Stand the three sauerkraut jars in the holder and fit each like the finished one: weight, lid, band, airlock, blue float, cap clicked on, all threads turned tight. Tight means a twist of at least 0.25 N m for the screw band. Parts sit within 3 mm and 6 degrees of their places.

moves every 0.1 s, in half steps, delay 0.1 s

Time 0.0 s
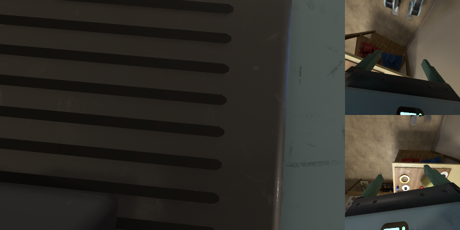C540 R537625353500600499411500454110e605551322 L454647296500600499411500455110e422526269

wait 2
B500498501
B499496503
B498494504
B498492505
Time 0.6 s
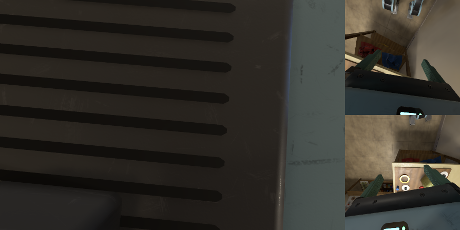C540 R538625354500600499411500454110e606551323 L455647296500600499411500454110e424526269

B498491507
B498489508
B497487509
B497486511
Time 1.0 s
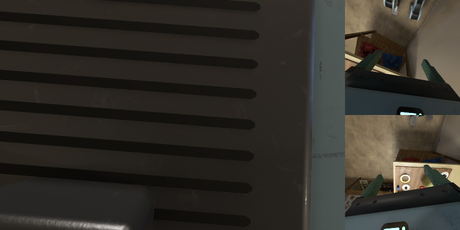C540 R540625356500600499413500451110e609551327 L459647296501600499412500452110e428526269

B497484512
B496482513
B495480514
B495479515
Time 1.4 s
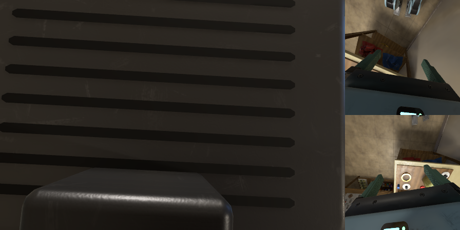C540 R542625360500600499415500448110e613551334 L464647296501600499414500449110e434526268

B495477516
B495475518
B495474519
B495473520
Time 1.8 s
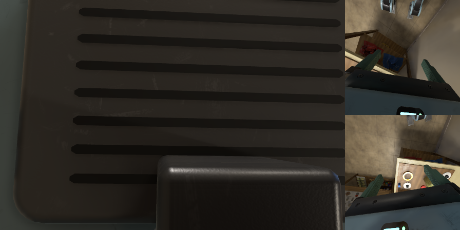C540 R547625366500600499418500443110e618551343 L473647298501600500418500443110e443526267

B494472520
B493471521
B493469522
B493468523
